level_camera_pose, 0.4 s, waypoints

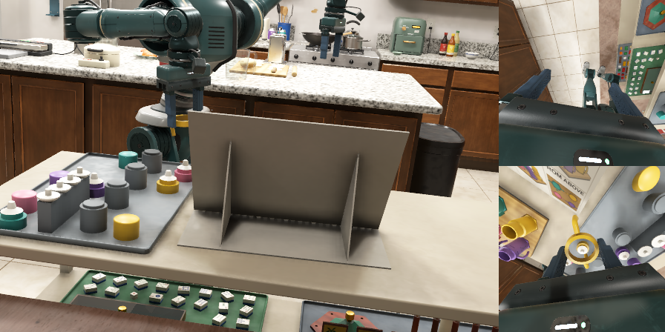R -120 283 1235, 5 100 5, -75 8 -65, 57. L 288 184 1960, 0 100 0, -47 0 -88, 110. Base. Camera 494, 2 29 96, 100 -8 0
R470571559505600505425508435057 L572546740500600500453500412110 B500500500

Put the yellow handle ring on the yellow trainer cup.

R491569572504599511459512410047
